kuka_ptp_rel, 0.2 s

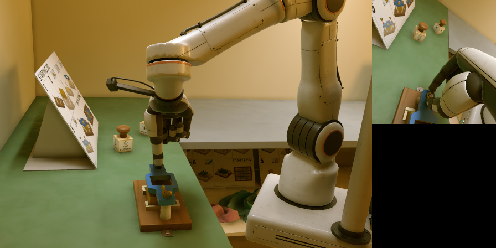R joints -52 5 111 -64 104 98, 413 243 91, 2 0 -100, 34 -94 1, 2, tips 15 49 176, 23 83 178, 9 61 96, -14 57 86, -29 57 77. Torso joints 416. Base. Camera 39 1063 467, 33 -89 -30, -93 -37 7

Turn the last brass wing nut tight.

PTP_REL {A1 2.26, A2 4.35, A3 -5.44, A4 1.23, A5 8.52, A6 5.40}
GRIP(0.0)
SET_middle({middle_x 0.0, middle_y 0.1, middle_z -1.6})
SET_ring({ring_x 0.1, ring_y 0.0, ring_z -1.4})
SET_little({little_x -0.4, little_y 0.5, little_z -1.2})
